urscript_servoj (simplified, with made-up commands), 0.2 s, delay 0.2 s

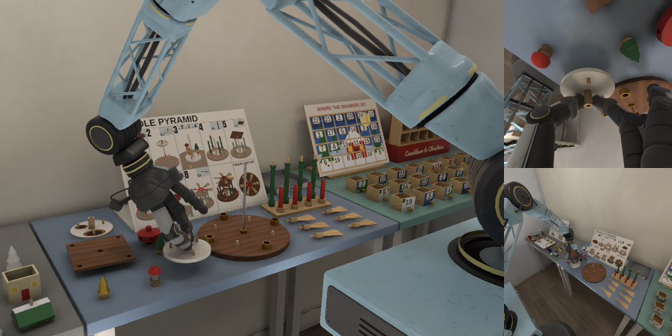R joints -35 49 -14 93 -8 63 64, 645 189 76, -24 -44 -87, 82 -57 6, 10, tips 0 -17 175, 30 108 170, 0 16 177, -30 109 169. Torso joints 454. Camera -199 604 534, 78 -54 -30, -56 -83 3
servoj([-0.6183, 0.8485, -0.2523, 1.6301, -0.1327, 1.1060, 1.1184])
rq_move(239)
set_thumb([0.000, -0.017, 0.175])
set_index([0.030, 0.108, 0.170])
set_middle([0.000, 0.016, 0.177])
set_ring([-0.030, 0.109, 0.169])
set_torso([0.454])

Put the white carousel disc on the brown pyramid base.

servoj([-0.6127, 0.7050, -0.2773, 1.6212, -0.1564, 1.2507, 1.0673])
rq_move(255)
set_thumb([0.000, -0.008, 0.171])
set_index([0.030, 0.100, 0.174])
set_middle([0.000, 0.000, 0.171])
set_ring([-0.030, 0.101, 0.174])
